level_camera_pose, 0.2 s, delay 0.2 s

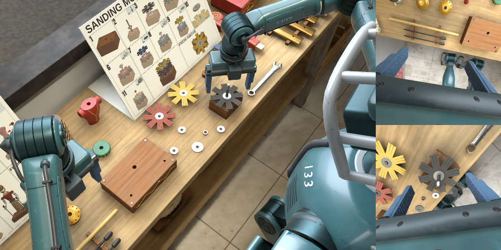R 124 858 705, 0 100 0, 99 0 14, 100. L -203 698 302, 0 100 0, 63 0 78, 110. Base. Camera 952, 1 83 56, 100 -2 0
R531714426500600500599500514100 L449675326500600500563500578110 B500500500

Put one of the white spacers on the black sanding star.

R528711409500600500599500512049
